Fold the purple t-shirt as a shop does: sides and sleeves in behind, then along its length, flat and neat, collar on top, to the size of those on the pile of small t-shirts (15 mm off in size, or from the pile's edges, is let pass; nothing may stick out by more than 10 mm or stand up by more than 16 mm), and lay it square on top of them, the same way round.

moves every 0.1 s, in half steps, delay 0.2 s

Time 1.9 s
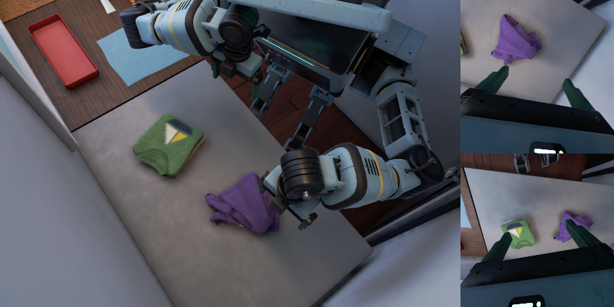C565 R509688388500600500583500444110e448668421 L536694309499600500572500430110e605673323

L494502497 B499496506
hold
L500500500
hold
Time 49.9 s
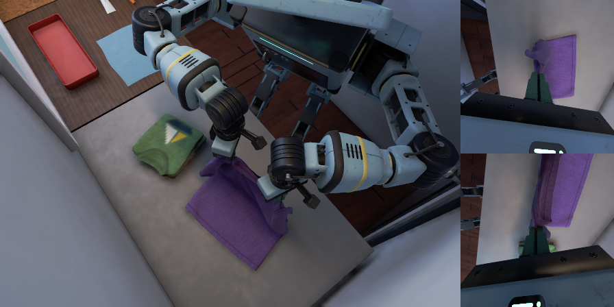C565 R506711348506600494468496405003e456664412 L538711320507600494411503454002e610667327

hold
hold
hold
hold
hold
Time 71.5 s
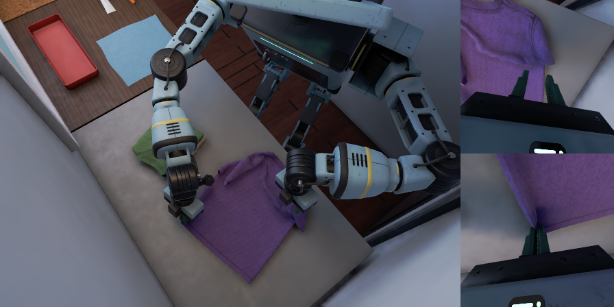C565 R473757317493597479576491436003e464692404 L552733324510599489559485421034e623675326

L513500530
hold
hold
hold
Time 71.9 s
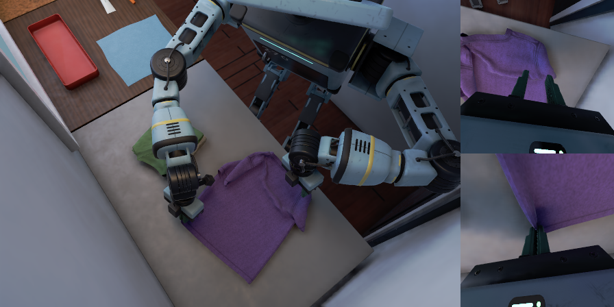C565 R473757317493597479576491436003e464693404 L557733334513598488557483419034e625675327

L494516506503502503500
L489534511506504506500
L483552517507506507500
L481564523510508510500
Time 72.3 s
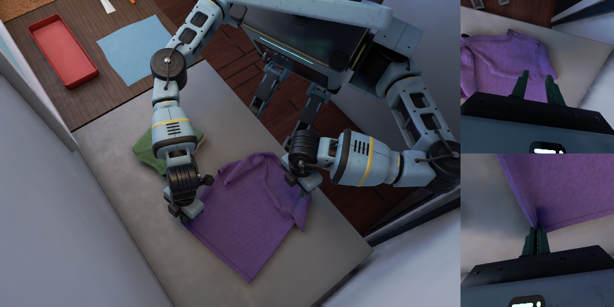C565 R473757317493597479576491436003e464692404 L556734334512599489556484419034e625675327

L479570524511508511500e500536497
L481568523510506513500e499534499
L482556519507506510500e499530499
L487540513506504506500e494524500
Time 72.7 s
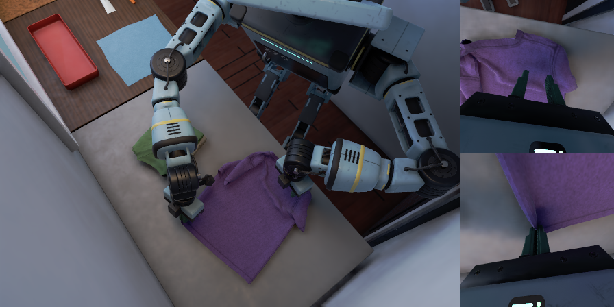C565 R473757317493597479576491436003e464692404 L552749339504600497552495415034e624683326

L493520507504502504500e500510500
hold
hold
hold
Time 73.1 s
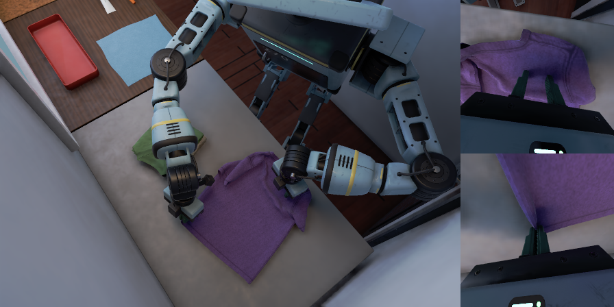C565 R473757317493598479576491436003e464693404 L549757342500600501550501414034e623688326

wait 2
L500502500
L500504500
hold
L500502500
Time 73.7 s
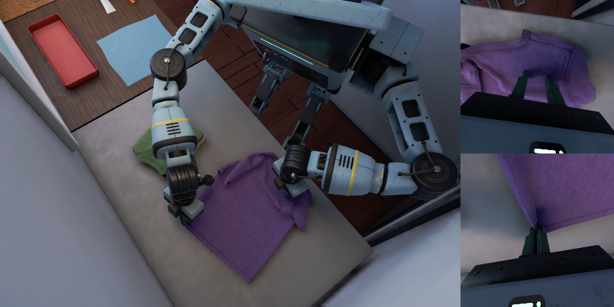C565 R473757317493597479576491436003e463693404 L549757342500600501550501414034e624688326

L500502500
L500504500
hold
L501502501
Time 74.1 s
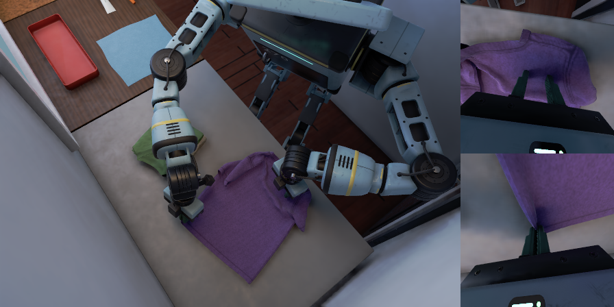C565 R473757317493597479576491436003e463693404 L549757342500600501550501414034e623688326

L506502503
L510502504
L510502504
L510502504
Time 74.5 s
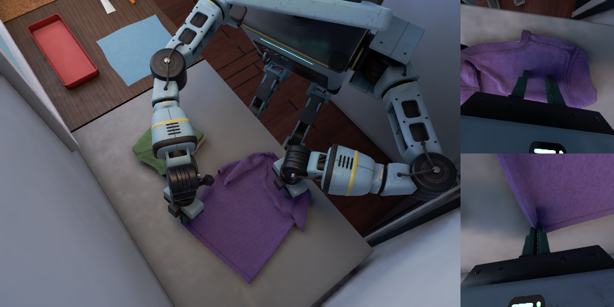C565 R473757317493597479576491436003e463693404 L550758342500600501550501414034e624688326

L510502504
L510502504
L510502504
L513502504
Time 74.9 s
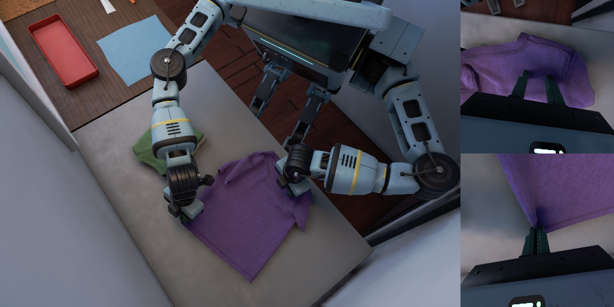C565 R473757317493597479576491436003e463693404 L552758343500600500550501414034e626688326

L513502504
L509502503
hold
hold
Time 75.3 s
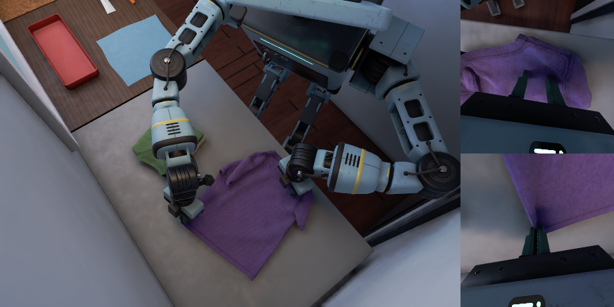C565 R473757317493597479576491436003e463693404 L554758344500600500550501414034e628688327

hold
hold
R500500500500500500529
hold
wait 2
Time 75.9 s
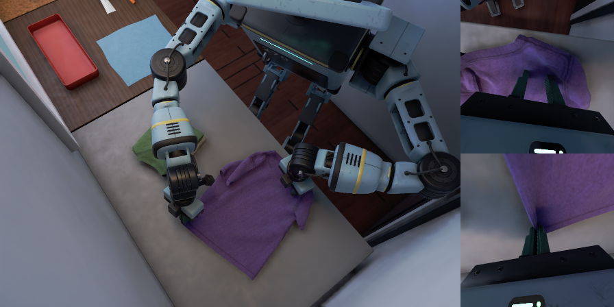C565 R473757317493597479576491436009e463693404 L555758344500600501550501414034e628688327

hold
hold
R500482500
R501462501
R503446506
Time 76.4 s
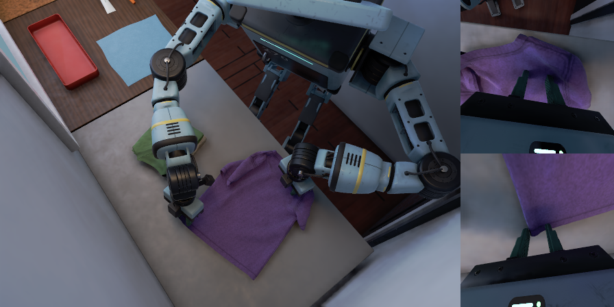C565 R473757317493597479576491436032e463693404 L555758344500600501550501414034e628688327

R506442511
R509458517504500499500
R510478521507502498500
R515492528508502497500
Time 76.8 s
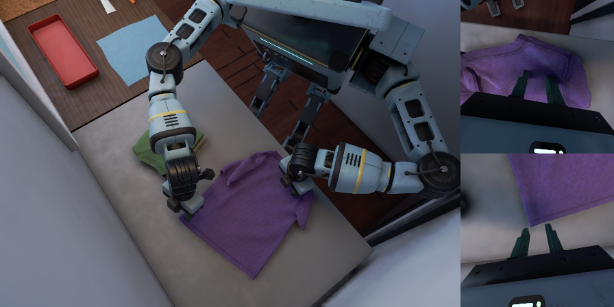C565 R473746318493597479576491436032e461687406 L555758344500600501550501414034e628688327

R517494534508504497500
R523496542508504497500
R529496548510502498500
R533498555511502497500
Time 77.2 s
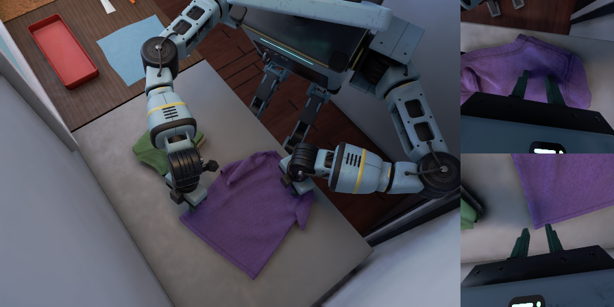C565 R476743324495599484575493434032e458685407 L555758344500600501550501414034e628688327

R536498560510504496500
R539498569510504496500
R545498574510502496500
R549498578510502496500
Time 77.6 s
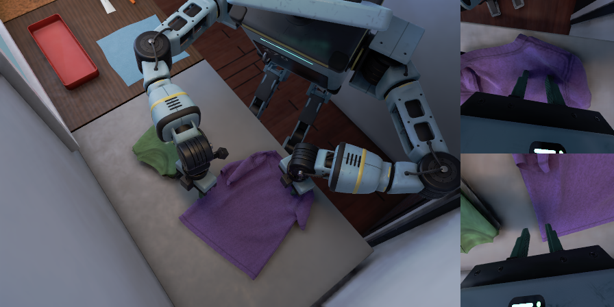C565 R483743336497600491573496432032e453683411 L555758344500600501550501414034e628688327

R549498581508502497500e479488522
R542500569508502497500
R532500550507502498500
R517502528
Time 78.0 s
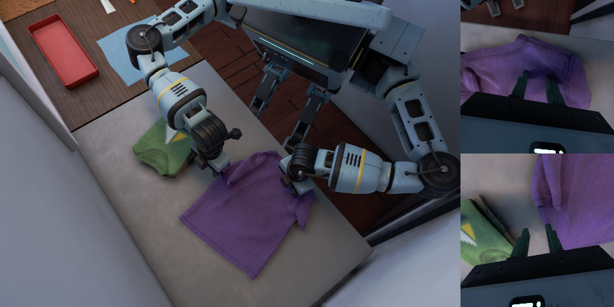C565 R492742351499600497572498431032e447682416 L555758344500600501550501414034e628688327

R506500508
hold
hold
hold
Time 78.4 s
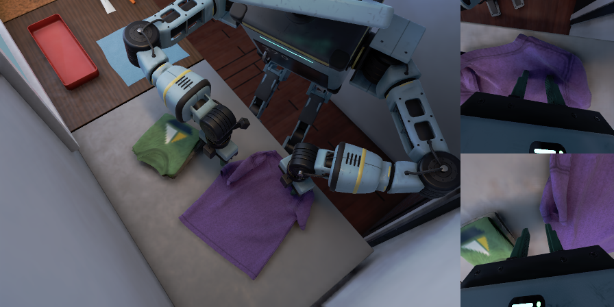C565 R498742360500600500571500430032e446682417 L555758344500600501550501414034e628688327

R519506480501496499514
R539510460501492499500
R547514451500492500500
R543512456499492499500
R526508473
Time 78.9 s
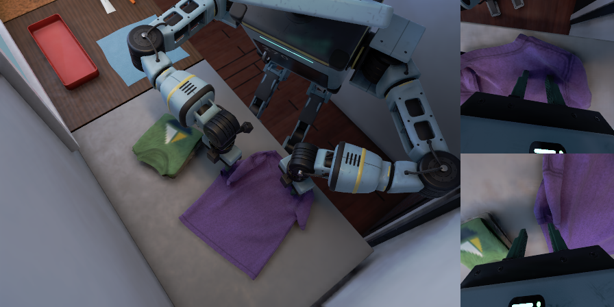C565 R502743356500600501573500432046e451683413 L555758344500600500550500414034e628688327

hold
hold
hold
R497516494499500501489
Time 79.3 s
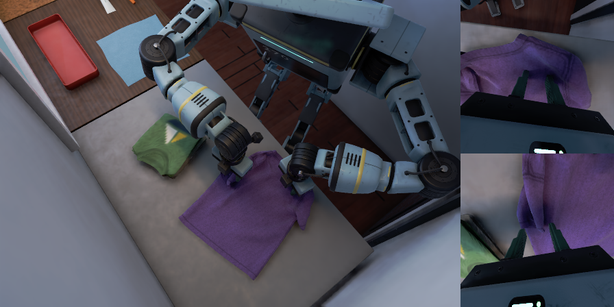C565 R508745350501600501576500435046e457684408 L555758344500600501550501414034e628688327

R494532489
R493538487
R493536487
R494536489
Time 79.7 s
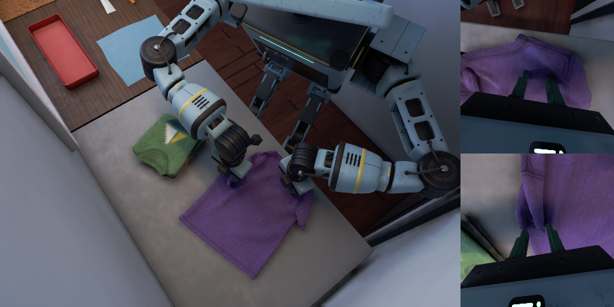C565 R507748348500600500576500435035e458686408 L555758344500600500550500414034e628688327

R494536489
R497522492
hold
R500500500
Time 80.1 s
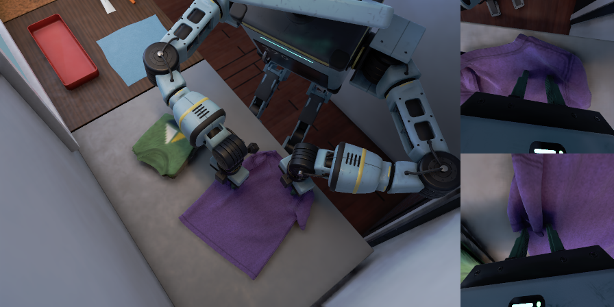C565 R506756346500600500576500435035e459690407 L555758344500600501550500414034e628688327

hold
hold
R500500500501498501490
R500500500501498501490
R500500500500500500490
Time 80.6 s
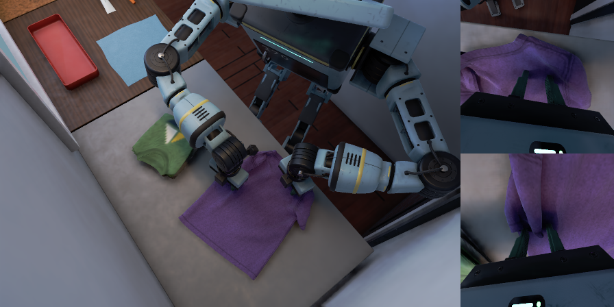C565 R506757346500600500576500435035e459691407 L555758344500600501550500414034e628688327

R500500500500500500475
hold
hold
hold
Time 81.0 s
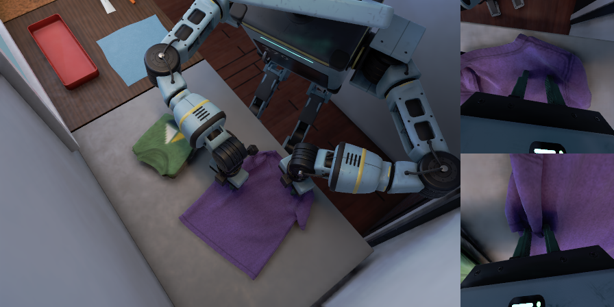C565 R506757346500600500576500435025e460691407 L555758344500600501550501414034e628688327

hold
hold
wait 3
R501492501 L501488499497506497500
R504482501499498499500 L501470499494514494500
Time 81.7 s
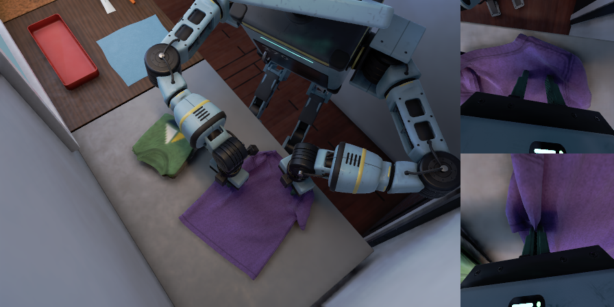C565 R506757346500600500576501435003e460691407 L555758344500600501550501414034e628688327

R506472503 L499452496494520492500
R509468503500496500500 L501446493493526487500
R510472501499492499500 L503450489493530487500
R510476501497490497500 L504458484494532486500
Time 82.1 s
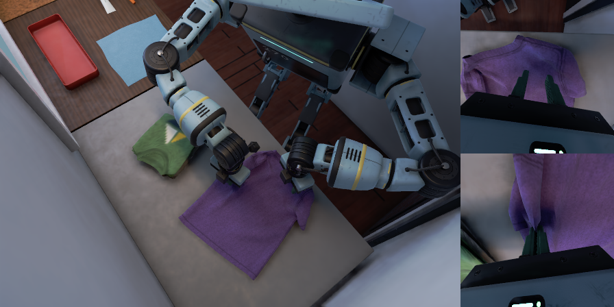C565 R507753346500600500577500436003e459689407 L555751343505600496540495408034e626685327

R510478501496488496500 L510466476496532485500
R511480500496488496500 L514468469496532485500
R513484498496488496500 L516474463494532486500
R514486497497488497500 L518478462494532486500
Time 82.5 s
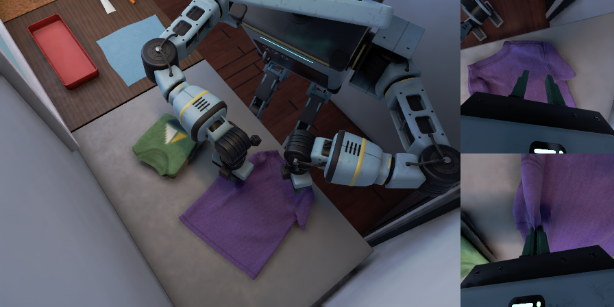C565 R509747346502600497582497443003e458686407 L557742339514599490516488402034e623679326

R515490496496486496500 L518486462497530486500
R518492495496484496500 L519490463498530484500
R521494495493480496500 L521494462498530482500
R527494493493474496500e499502501 L521496462498532482500e499488501
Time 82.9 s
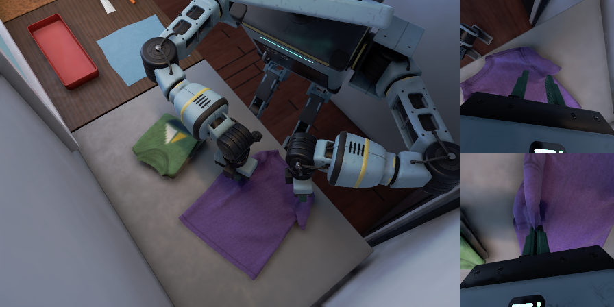C565 R512745346506600495587493451003e458686407 L560738331521596483491485402034e624676327

R531496491493474496500e511498491 L522496463498532482500e501488501
R534496488493474496500 L522496463500530480500e501490501
R535496487493474496500 L521496464501530482500
R537502488493474496500 L517500469501530482500
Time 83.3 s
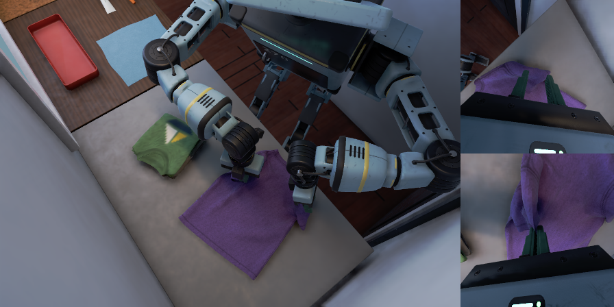C565 R517744344509599492593488466003e460686406 L565737324528593477469486406034e624674327

R538504484490474496500 L512500473500526486500
R541516484489472497500 L511504480503520489500
R544532484489472497500 L508506483504518493500
R542544482490472496500 L505510486506516494500
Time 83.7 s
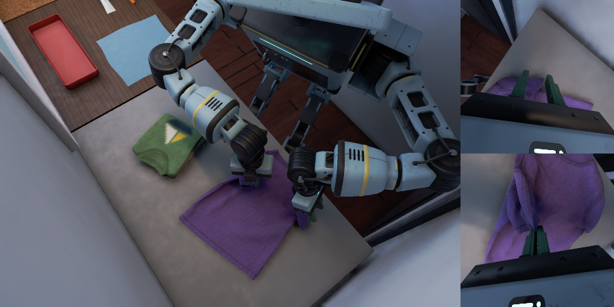C565 R526744341515598487598484489003e464687404 L569737316535589471446493416034e624673327

R535542484490478496500 L504510490504512496500
R525532488491484497500 L503508494501510496500
R514516494
L499502501501502499500
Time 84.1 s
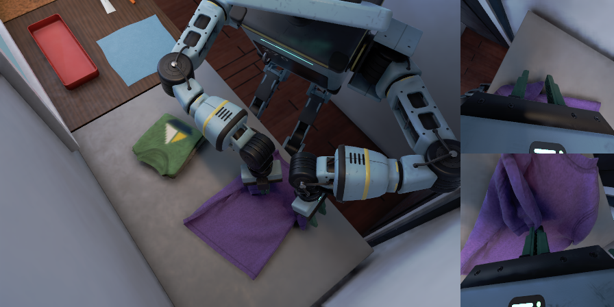C565 R534752338519597484598482507003e469693401 L570738314536589470438499422034e625674327

R501500501
L500500500
hold
R500500500
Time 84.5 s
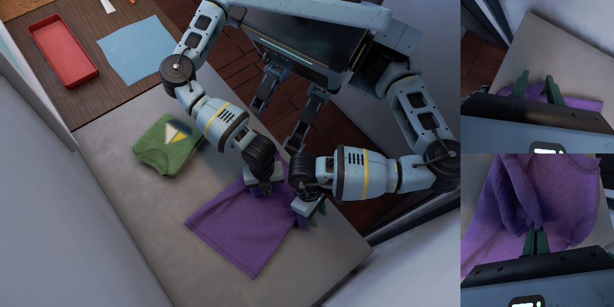C565 R536754337520596483598481510003e470694401 L570739313536588470436500423034e625674327

R500500500500498500500
R504502501500496500500
R510504501499494501500
R514506503499490501500
R513506504499490501500
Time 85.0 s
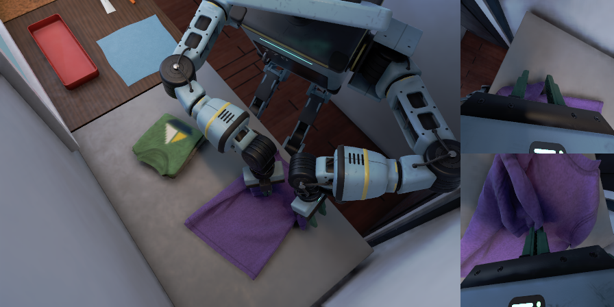C565 R536754337520596483598481512003e470695401 L570739313536588470436500423034e625674327

R511506503499492501500
R511506503499492501500
R509504503499494501500
hold
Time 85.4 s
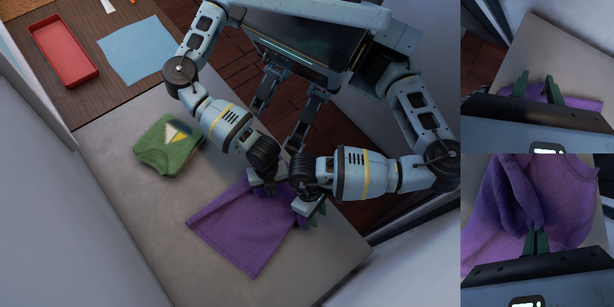C565 R539755338520596483597483519003e472695400 L570739313536588470436500423034e625674327

hold
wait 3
R500500500500500500533
hold
hold
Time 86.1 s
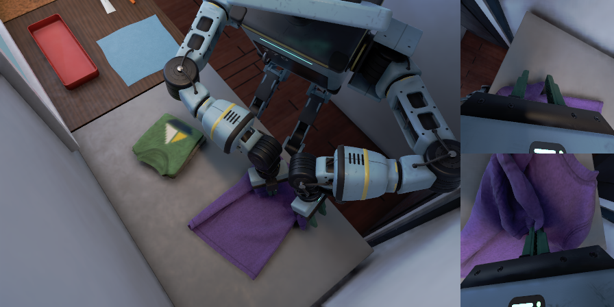C565 R540756338520597483596483521003e472695400 L570739313536588470436500423034e625674327

hold
hold
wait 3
R497482503
R494464506
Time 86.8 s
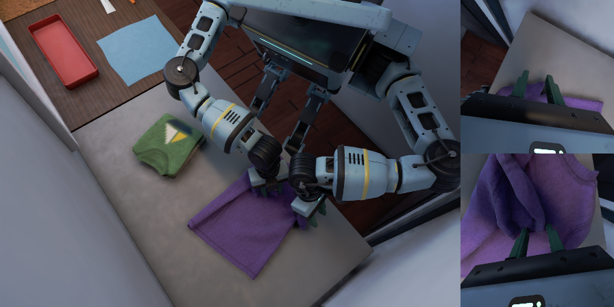C565 R540756338520597483596483521036e472695400 L570739313536588470436500423034e625674327

R490450510500502500500
R487444513501508501500
R486446514507518504500
R488452516511528505500
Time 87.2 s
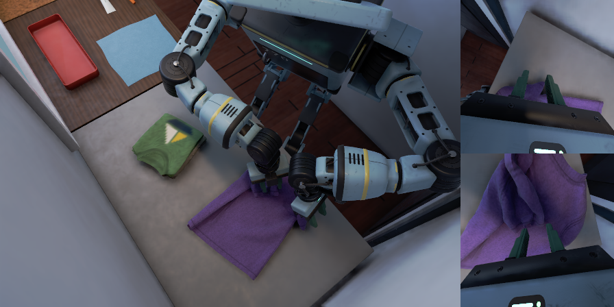C565 R538747340520597483597483519036e470692400 L570739313536588470436500423034e625674327

R488458519511532505500
R486460520510532507500
R486462520510532507500
R489466523511532505500
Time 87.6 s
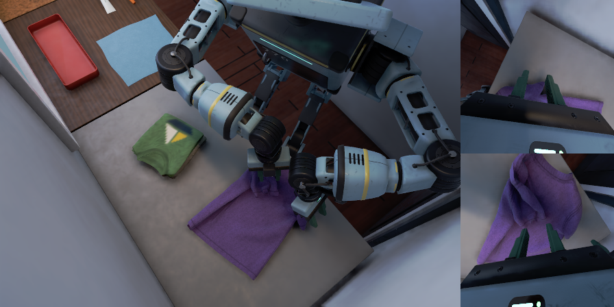C565 R535737343513598487599487498036e469684401 L570739313536588470436500423034e625674327

R490470524513532507500
R489474526513532507500
R491480527511532505500e500476503
R491486527510530507500e499476504
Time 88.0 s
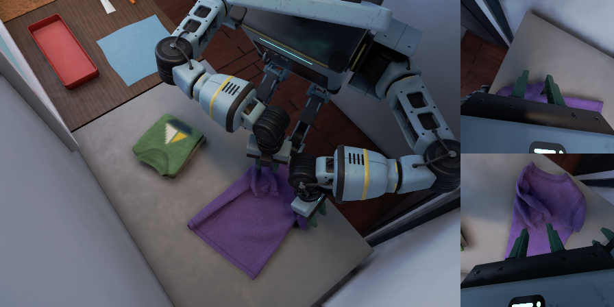C565 R533730348505600493596493473036e469678401 L570739313536588470436500423034e625674327

R493492524509524506500
R497498517507518504500
R499498507504510501500
R499500501
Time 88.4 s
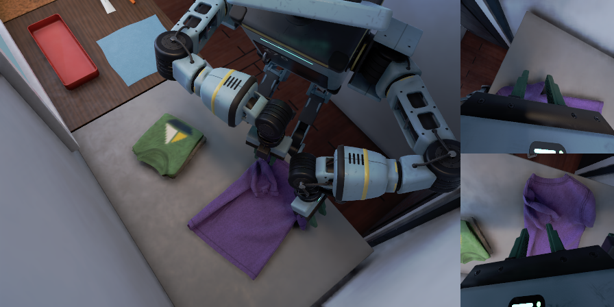C565 R531727354500600499588499453036e469674402 L570739313536588470436500423034e625674327

hold
hold
R503506500500492500486
R503514500500482497500
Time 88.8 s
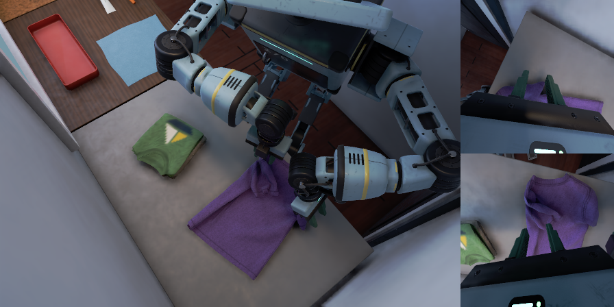C565 R531727354500600500587500451036e470673402 L570739313536588470436500423034e625674327

R503522500500474497500
R501526499500466497500
R503528500499462496500
R503528500499462496500
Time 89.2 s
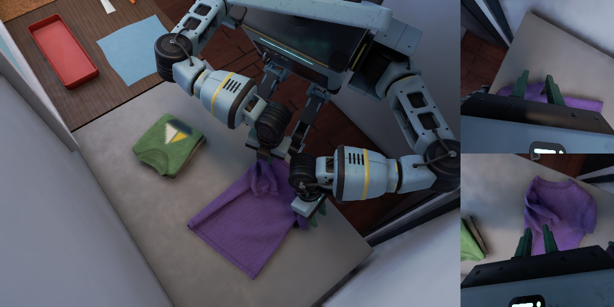C565 R532731354501600500593499464022e469676401 L570739313536588470436500423034e625674327

R504528499499464496500
R504530499501464496500
R503528500501462496500
R504528501499462496500
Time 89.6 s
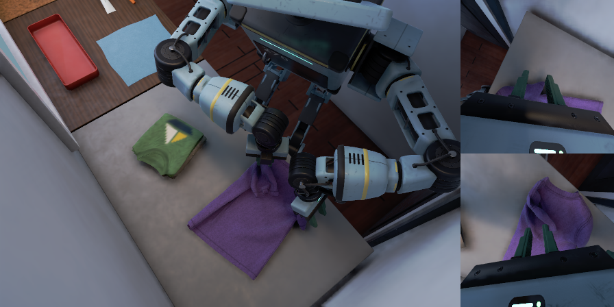C565 R532737354505600501600495492022e468680401 L570739313536588470436500423034e625674327

R504528501499464496500
R503530500501464496500
R504528499501464496500
R504528501499464496500
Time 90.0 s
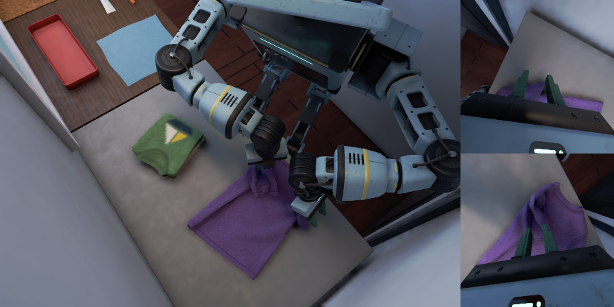C565 R533743354507600503598492520022e468685401 L570739313536588470436500423034e625674327

R503522500499470496500
R500516500500480497500
R500508500500490500500
hold
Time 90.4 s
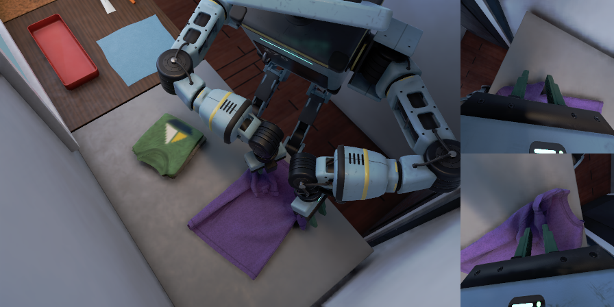C565 R534748354510599505590489543022e469690401 L570739313536588470436500423034e625674327

hold
R500500500
R500504500
R500516500
R501530501
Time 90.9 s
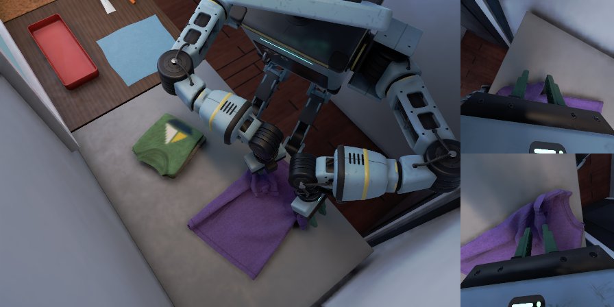C565 R534749354509599505588490546022e469690401 L570739313536588470436500423034e625674327

R501536501
R501534499
R500520500
R500506500
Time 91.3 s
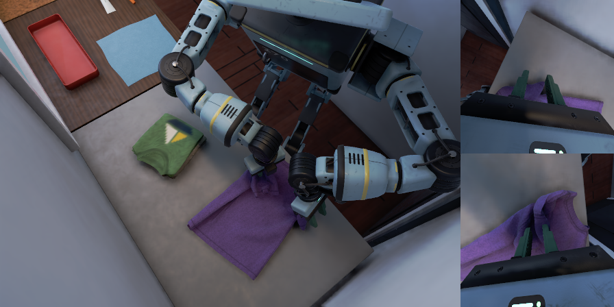C565 R534755355509599505588490546022e469693401 L570739313536588470436500423034e625674327

hold
hold
R500500500500500500490
R500500500500500500490
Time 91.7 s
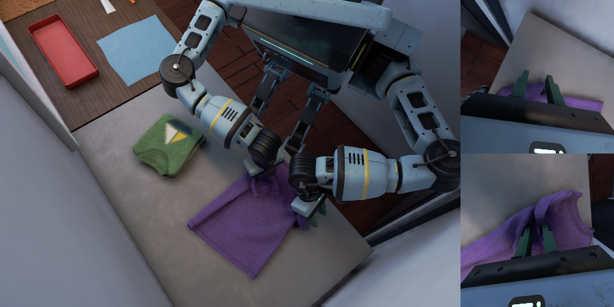C565 R534757354509599505588490546022e470695401 L570739313536588470436500423034e625674327

R500500500500500500490
R500500500500500500494
hold
hold
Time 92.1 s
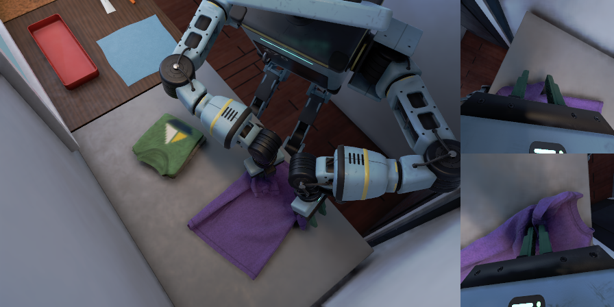C565 R534757354509599505588490546009e470695401 L570739313536588470436500423034e625674327

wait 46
R501494501499500501500
R501488501497500506500
R501484504495500511500
R504482507493500513500
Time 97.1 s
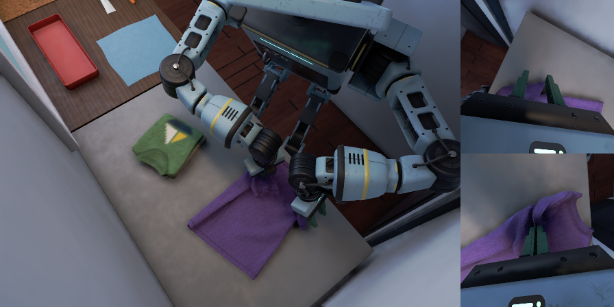C565 R534756355508600504588491546003e470694401 L570739313536588470436500423034e625674327

R507484510493500513500
R509488514495502511500
R510492515495504511500
R513496518495506511500e514480494
